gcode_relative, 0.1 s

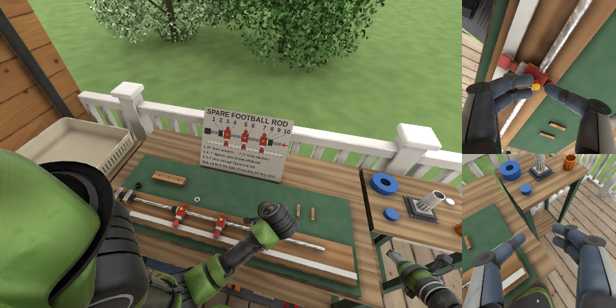R 500 -330 185, 68 -22 -70, -31 -95 0, 42, tips 0 -30 145, 12 29 147, -12 29 146. L 447 85 68, 0 0 -100, 79 62 0, 15, tips 0 16 130, 12 -16 131, -12 -16 131. Base. Head 29 47. Camera 101 38 837, 60 33 -73, 48 -88 0

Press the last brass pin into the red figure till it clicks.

T1 G91 G1 X0.0 Y0.0 Z0.0 A0.0 B0.0 C0.0 S42.6
T2 G91 G1 X-1.3 Y-1.0 Z3.6 A0.0 B0.0 C0.0 S15.6
